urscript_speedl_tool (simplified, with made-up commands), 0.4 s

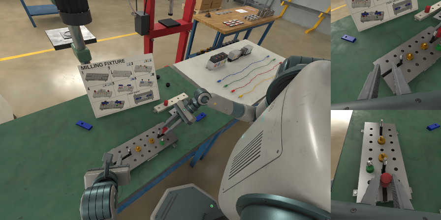R 69 677 456, -63 70 -33, -46 0 89, 27. L -141 612 260, -11 69 72, 99 0 15, 28. Camera 1603, 8 75 66, 99 -10 0

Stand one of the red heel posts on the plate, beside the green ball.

right: speedl(in_tool([-0.005, -0.001, 0.008, 0.01, 0.01, -0.02]), a=5)
right: rq_move(255)
left: speedl(in_tool([0.000, 0.000, 0.000, 0.00, 0.00, 0.00]), a=5)
left: rq_move(199)
